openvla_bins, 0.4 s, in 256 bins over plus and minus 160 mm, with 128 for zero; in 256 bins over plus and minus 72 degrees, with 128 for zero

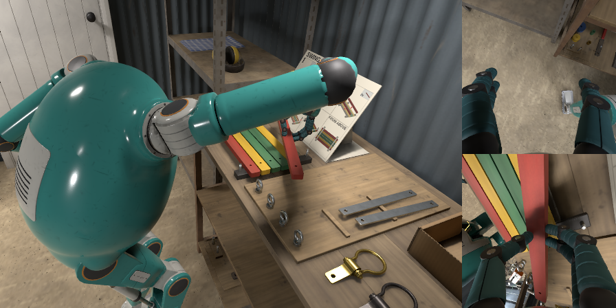R 193 -64 1038, -37 77 52, 93 31 21, 17, tips 0 -18 144, 12 17 145, -12 17 145. L -457 82 1401, 36 54 76, 65 44 -62, 126, tips 0 75 145, 12 -74 147, -12 -74 147. Base. Camera 1441, 3 -83 -55

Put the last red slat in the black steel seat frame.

115 83 196 129 106 115 5 128 128 128 128 128 128 128 128 128 128 128 128 128 128 128 255 128 128 128 128 128 128 128 128 128 128 128 128
